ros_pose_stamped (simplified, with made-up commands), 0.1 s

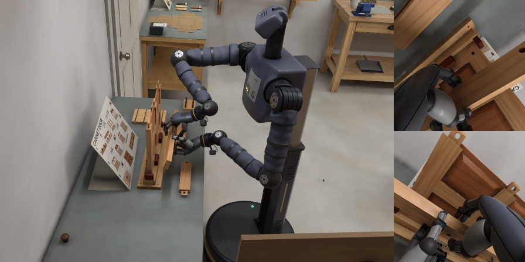R 467 -48 206, 34 -9 -94, 90 -25 35, 41, tips 15 19 124, 24 75 126, 7 75 125, -10 40 66, -21 39 59. L 479 -7 188, 91 -25 34, -33 9 94, 42, tips 15 -18 124, 23 -75 125, 6 -75 125, -10 -43 56, -22 -42 51. Base. Camera 759 1440 1268, -22 -80 -56, -97 23 5
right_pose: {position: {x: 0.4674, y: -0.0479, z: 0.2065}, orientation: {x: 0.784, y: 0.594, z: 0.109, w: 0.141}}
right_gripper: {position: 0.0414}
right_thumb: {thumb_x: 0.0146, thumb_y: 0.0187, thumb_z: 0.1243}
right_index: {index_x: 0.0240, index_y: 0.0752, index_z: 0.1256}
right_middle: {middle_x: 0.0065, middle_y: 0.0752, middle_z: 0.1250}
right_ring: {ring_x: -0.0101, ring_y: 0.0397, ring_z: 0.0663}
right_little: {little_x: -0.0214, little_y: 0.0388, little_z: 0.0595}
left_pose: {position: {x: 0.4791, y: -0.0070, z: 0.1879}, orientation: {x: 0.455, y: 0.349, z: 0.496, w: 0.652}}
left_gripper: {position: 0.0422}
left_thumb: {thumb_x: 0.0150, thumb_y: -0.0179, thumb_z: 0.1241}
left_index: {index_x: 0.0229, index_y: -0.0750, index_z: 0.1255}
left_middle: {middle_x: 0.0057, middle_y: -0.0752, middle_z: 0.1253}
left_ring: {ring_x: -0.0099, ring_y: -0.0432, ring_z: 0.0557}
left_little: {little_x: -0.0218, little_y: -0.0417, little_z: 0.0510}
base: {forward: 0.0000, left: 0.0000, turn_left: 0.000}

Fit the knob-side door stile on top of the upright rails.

right_pose: {position: {x: 0.4672, y: -0.0479, z: 0.2065}, orientation: {x: 0.784, y: 0.594, z: 0.109, w: 0.141}}
right_gripper: {position: 0.0349}
right_thumb: {thumb_x: 0.0146, thumb_y: 0.0247, thumb_z: 0.1243}
right_index: {index_x: 0.0240, index_y: 0.0692, index_z: 0.1256}
right_middle: {middle_x: 0.0065, middle_y: 0.0712, middle_z: 0.1250}
right_ring: {ring_x: -0.0101, ring_y: 0.0397, ring_z: 0.0664}
right_little: {little_x: -0.0214, little_y: 0.0391, little_z: 0.0595}
left_pose: {position: {x: 0.4788, y: -0.0069, z: 0.1885}, orientation: {x: 0.454, y: 0.350, z: 0.495, w: 0.652}}
left_gripper: {position: 0.0276}
left_thumb: {thumb_x: 0.0211, thumb_y: -0.0617, thumb_z: 0.1064}
left_index: {index_x: 0.0216, index_y: -0.0515, index_z: 0.1186}
left_middle: {middle_x: 0.0054, middle_y: -0.0523, middle_z: 0.1174}
left_ring: {ring_x: -0.0102, ring_y: -0.0426, ring_z: 0.0558}
left_little: {little_x: -0.0214, little_y: -0.0417, little_z: 0.0510}
